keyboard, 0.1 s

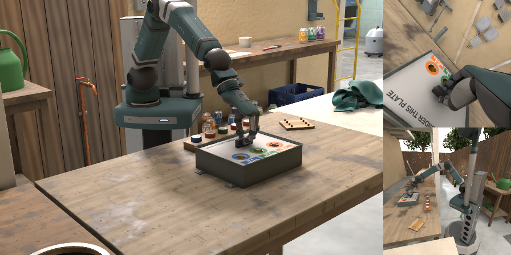R 135 432 1238, -6 99 -9, 62 -3 -78, 8, tips 16 33 124, 23 55 125, 5 56 125. Base. Camera 511, -1 30 95, 100 3 0

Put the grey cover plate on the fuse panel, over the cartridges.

> r1 x6 thumb -2 -12 3 index 0 7 2 middle 0 5 2
